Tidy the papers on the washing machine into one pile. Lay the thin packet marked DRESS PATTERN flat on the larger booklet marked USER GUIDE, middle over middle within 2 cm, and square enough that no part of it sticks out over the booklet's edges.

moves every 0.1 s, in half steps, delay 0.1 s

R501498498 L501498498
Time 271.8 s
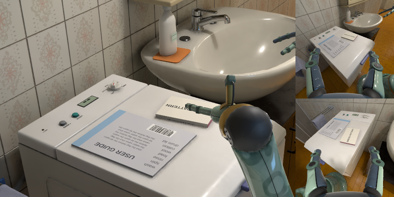C529 R577622537412547499504510599083t500451596i500549597e675620532 L525609442486533593598514510083t500550596i500451597e557649385

R502504499e495518497 L501504498
R502520499e488550493 L502520499e501518496
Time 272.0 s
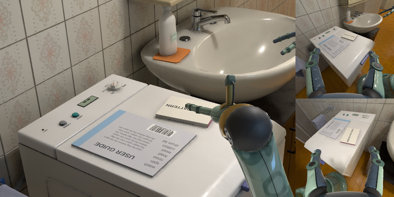C529 R577622537412547499504510599083t500450596i500549597e675620532 L525609442486533593598514510083t500550596i500451597e557649384

R501536498e483574492 L500536500e502532491
R501544498e483580490 L499544498e502540493
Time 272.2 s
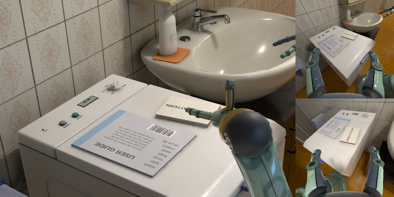C529 R577627537412547499504510599083t500450596i500549597e674629530 L525614442486533593598514510083t500550596i500451597e558653384

R500542500e483576490 L501544498e503542497
R502534499e484566494 L501536498e497536497
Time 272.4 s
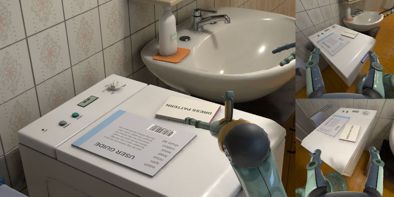C529 R577631537412547499504510599083t500450596i500549597e673634530 L525618442486533593598514510083t500550596i500451597e558656383

R503520497e487548497 L501520498e493522496
Re491524498
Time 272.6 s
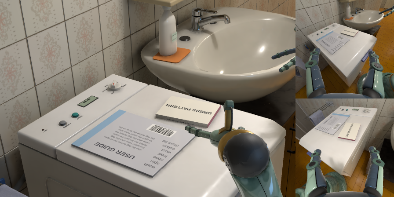C529 R577635537412547499504510599083t500450596i500549597e670644529 L525621442486533593598514510083t500550596i500451597e558661383

hold
hold
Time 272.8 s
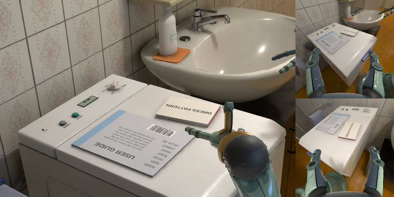C529 R577635537412547499504510599083t500450596i500549597e670644529 L525621442486533593598514510083t500550596i500451597e557661383

hold
hold
Lt500501500i500499500
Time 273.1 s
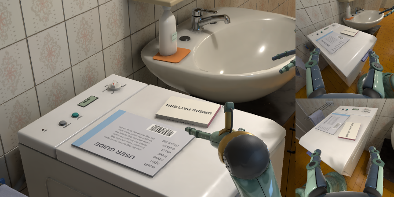C529 R577635537412547499504510599083t500450596i500549597e670644529 L525621442486533593598514510083t500550596i500451597e558661383

Lt500507497i500493497
Lt500515491i500485491
Lt500519486i500480486
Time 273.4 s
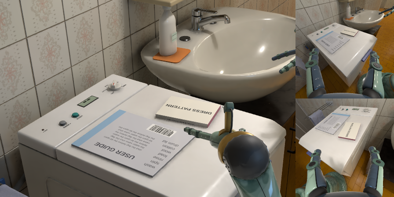C529 R577635537412547499504510599083t500450596i500549597e670644529 L525621442486533593598514510083t500554595i500447595e558661383

Lt500516486i500483486
hold
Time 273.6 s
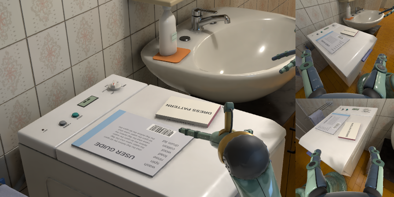C529 R577635537412547499504510599083t500450596i500549597e670644529 L525621442486533593598514510083t500567586i500434587e558661383

hold
hold
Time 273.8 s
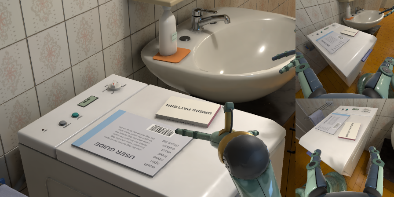C529 R577635537412547499504510599083t500450596i500549597e670644529 L525621442486533593598514510083t500572580i500428581e558661383

hold
L491500507499496498500t500495504i500504504
L480504516497492497500
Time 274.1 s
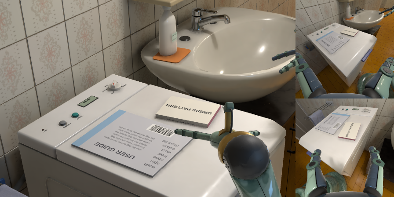C529 R577635537412547499504510599083t500450596i500549597e670644529 L525621442486533593598514510083t500573579i500427580e558661383

L465508539494486493500t500497502i500504504
L452512561492482492500i500504503
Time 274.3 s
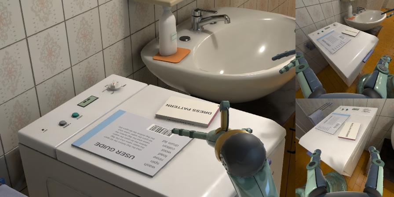C529 R577635537412547499504510599083t500450596i500549597e670644529 L522622444483534593598513513083t500566586i500430583e556660383

L453514579492482492500
L462514589493480491500e437476536
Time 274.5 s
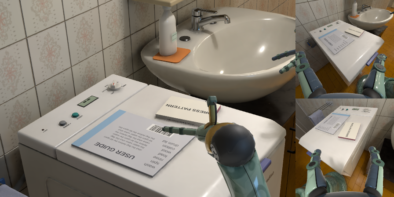C529 R577635537412547499504510599083t500450596i500549597e670644529 L517623450478538590598510519083t500565587i500432585e551658383

L475516596493480491500t500498501i500509506e439484556
L486518601492480492500t500499501i500501501e444492576
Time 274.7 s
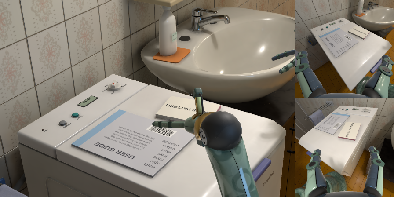C529 R577635537412547499504510599083t500450596i500549597e670644529 L512625460473541587596508526083t500568584i500434586e544655387

L500520599491480490500t500499501i500498499e457500593
L512518596491482490500i500496497e471506599
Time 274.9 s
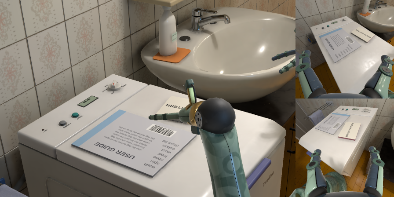C529 R577635537412547499504510599083t500450596i500549597e670644529 L510627471468545584594505533083t500566585i500438589e538654394

L519520590492482492500e484508600
L523522583492480492500e496508597
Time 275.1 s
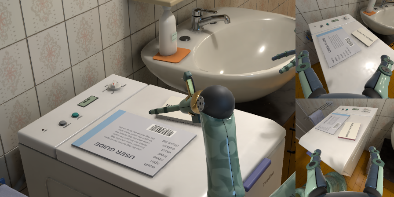C529 R577635537412547499504510599083t500450596i500549597e670644528 L511630482464549580592503540083t500566585i500435587e534654405

L518522582492480492500e503504595
L511522584493482491500e507498592
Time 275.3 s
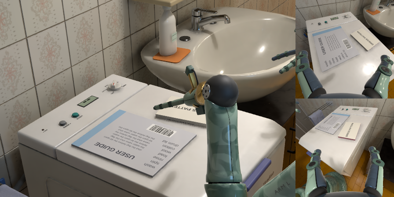C529 R577635537412547499504510599083t500450596i500549597e670644528 L513632492460553575589501546083t500566585i500434586e533655416

L508524583493482491500e506492583
L509524578492480492500e499478571
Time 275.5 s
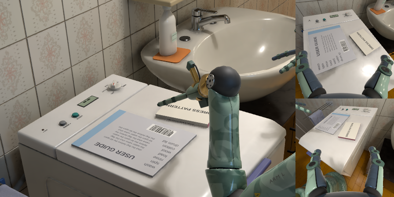C529 R577635537412547499504510599083t500450596i500549597e670644528 L514635501457556571585500552083t500566585i500434586e534655426

L510526572492480492500e494468560
L510528568493482489500e490464555
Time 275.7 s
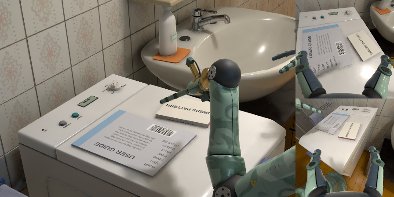C529 R577635537412547499504510599083t500450596i500549597e670644528 L515638510453560565581499559083t500566585i500434586e534653434

L511528563493482489500e489460551
L510530558492480492500e495458551
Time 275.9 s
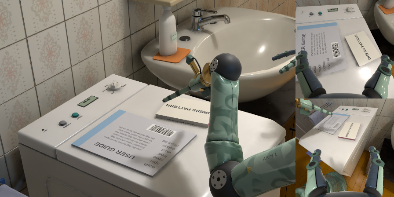C529 R577635537412547499504510599083t500450596i500549597e670645528 L516641518451563560576498564083t500566585i500434586e533649440

L511532553492480492500e504462553
L512532551493482489500e509464554
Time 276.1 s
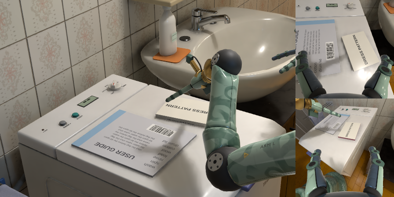C529 R577635537412547499504510599083t500450596i500549597e670644528 L516645525449567554571498570083t500566585i500434586e532645446

L511534549493482489500e512462551
L510536545492482492500e516462552
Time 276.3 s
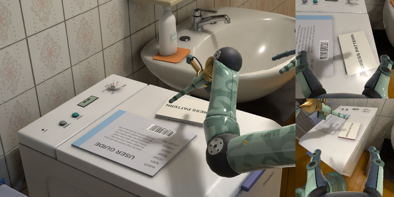C529 R577635537412547499504510599083t500450596i500549597e670645528 L518649531448570548566498575083t500566585i500434586e533641451

L509538539492482492500e522464550
L508538535493480491500e528468550
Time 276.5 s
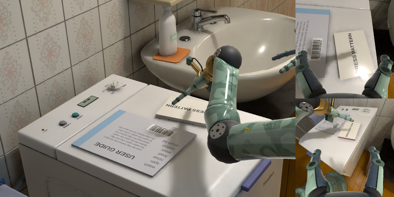C529 R577635537412547499504510599083t500450596i500549597e670644528 L519653536447573542560498580083t500566585i500434586e535636457

L508534529493480491500e532468549
L506530523491482490500e535470544
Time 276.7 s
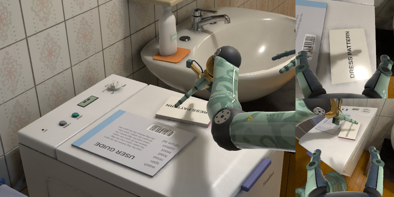C529 R577635537412547499504510599083t500450596i500549597e670644528 L519658540446576536554499584083t500566585i500434586e538633462

L504520513493486491500e530478535
L504510505496490495500e521484523
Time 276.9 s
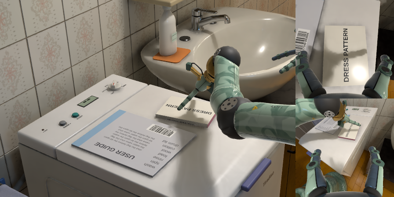C529 R577635537412547499504510599083t500450596i500549597e670644528 L520661543447579529548500588083t500566585i500434586e541630467

L502504499
L501500498500498500500
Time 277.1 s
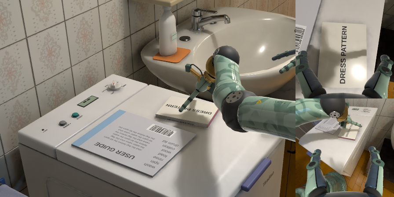C529 R577635537412547499504510599083t500450596i500549597e670644528 L520663544447581526544500590083t500566585i500434586e543628470

hold
hold
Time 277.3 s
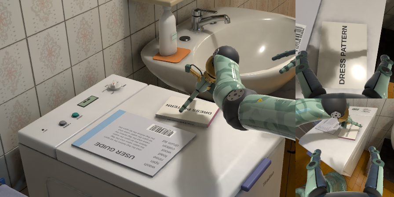C529 R577635537412547499504510599083t500450596i500549597e670644528 L520663545447581525543500590083t500566585i500434586e544628470

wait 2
L500498494
L502496493
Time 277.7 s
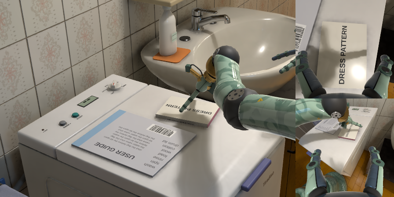C529 R577635537412547499504510599083t500450596i500549597e670644528 L520663545447581525543500590083t500566585i500434586e544628470

hold
hold
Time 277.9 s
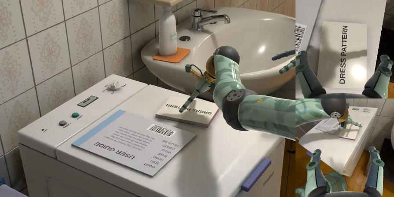C529 R577635537412547499504510599083t500450596i500549597e670644528 L520663544447581525543500590083t500566585i500434586e543628470

L501498496
hold
L499502496
L497506497
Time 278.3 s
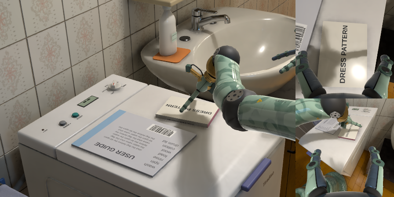C529 R577635537412547499504510599083t500450596i500549597e670644528 L520663544447581525543500590083t500566585i500434586e543628470

L497514497e503496503
L497524497e504496505
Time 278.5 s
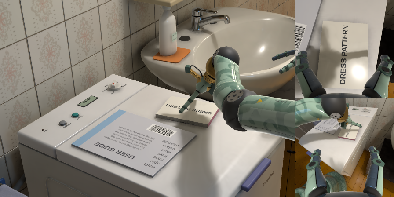C529 R577635537412547499504510599083t500450596i500549597e670644528 L520664544447581525543500590083t500566585i500434586e543628470

L497526497e505498505
L499522496e505500505
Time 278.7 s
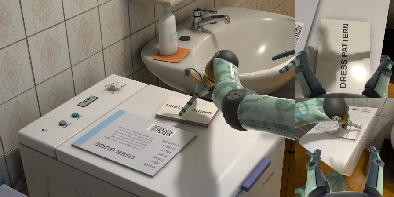C529 R577635537412547499504510599083t500450596i500549597e670644528 L519666544447581525543500590083t500566585i500434586e543628470

L499516496e505500505
L501510496e504498505
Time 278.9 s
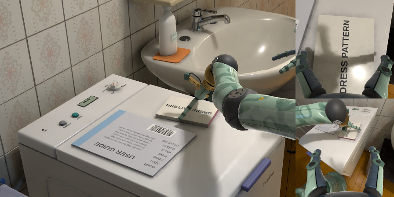C529 R577635537412547499504510599083t500450596i500549597e670644528 L519670544447581525543500590083t500566585i500434586e544628470

L501504498
hold
